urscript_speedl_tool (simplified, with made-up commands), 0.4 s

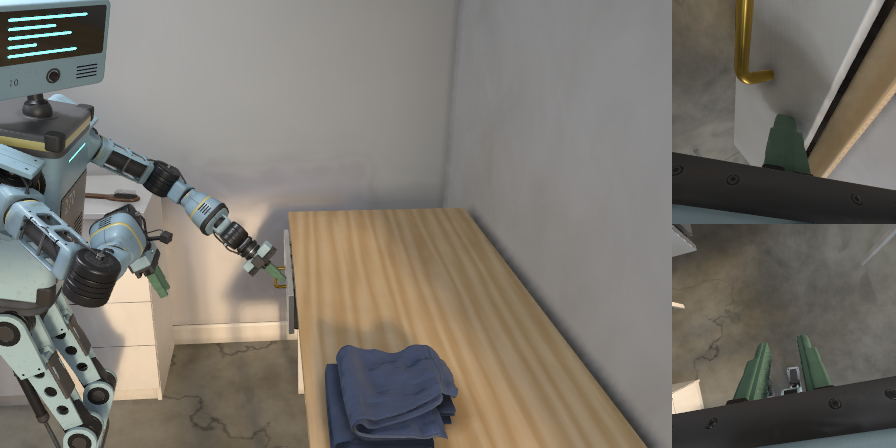R -435 826 1533, 40 92 2, 10 -2 -99, 30. L -163 1003 1949, 74 66 -15, 67 -74 7, 0. Base. Camera 1772, 1 38 92, 100 -1 0

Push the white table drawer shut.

right: speedl(in_tool([0.000, 0.000, 0.000, 0.00, 0.00, 0.00]), a=5)
right: rq_move(186)
left: speedl(in_tool([0.006, 0.018, 0.027, -0.03, 0.00, 0.01]), a=5)
left: rq_move(254)
set_base([0.000, 0.000, 0.000])
